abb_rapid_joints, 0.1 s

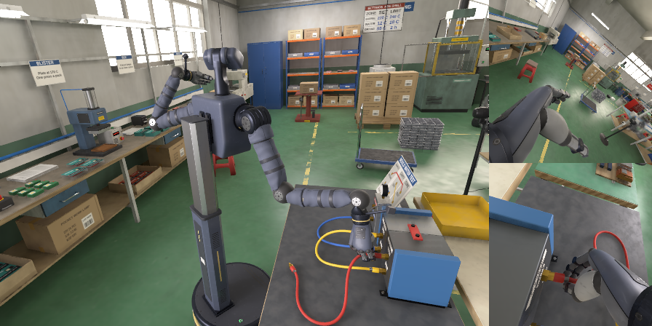R joints 4 22 70 82 -8 -90 91, 209 -721 127, 47 -6 -88, -82 -39 -41, 6, tips 14 36 124, 24 58 125, 6 56 125, -10 42 59, -22 41 53. L joints 116 136 -40 138 107 -77 100, 228 432 712, 87 -40 -31, -40 -91 4, 96, tips 15 12 123, 21 -106 124, 4 -106 125, -13 -107 122, -28 -104 102. Torso joints 884. Base. Camera -612 -1141 867, 51 77 -38, 82 -57 -6
T_ROB_R: MoveAbsJ [3.6,21.8,69.6,81.6,-8.2,-89.9,90.7], vmax, fine, tool0;
T_ROB_R: g_MoveTo 6.3;
T_ROB_R: Set_thumb [14.4,35.6,123.6];
T_ROB_R: Set_index [24.3,58.1,125.0];
T_ROB_R: Set_middle [5.9,55.8,125.3];
T_ROB_R: Set_ring [-10.3,41.5,58.6];
T_ROB_R: Set_little [-21.9,40.7,52.8];
T_ROB_L: MoveAbsJ [116.1,136.3,-40.2,138.1,107.3,-77.3,100.4], vmax, fine, tool0;
T_ROB_L: g_MoveTo 96.0;
T_ROB_L: Set_thumb [15.0,12.0,123.1];
T_ROB_L: Set_index [21.1,-105.6,124.2];
T_ROB_L: Set_middle [4.0,-106.2,125.3];
T_ROB_L: Set_ring [-12.6,-106.9,121.5];
T_ROB_L: Set_little [-28.2,-104.4,102.2];
Set_torso [884.4];
Set_base [0.0,0.0,0.0];

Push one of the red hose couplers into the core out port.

T_ROB_R: MoveAbsJ [3.4,21.9,69.8,81.9,-8.1,-90.2,90.4], vmax, fine, tool0;
T_ROB_R: g_MoveTo 29.4;
T_ROB_R: Set_thumb [15.0,23.7,124.1];
T_ROB_R: Set_index [23.7,69.8,125.1];
T_ROB_R: Set_middle [6.4,69.6,124.8];
T_ROB_R: Set_ring [-10.3,41.2,62.3];
T_ROB_R: Set_little [-21.2,39.0,59.0];
T_ROB_L: MoveAbsJ [116.1,136.3,-40.1,138.1,107.4,-77.3,100.4], vmax, fine, tool0;
Set_base [0.1,0.0,0.0];
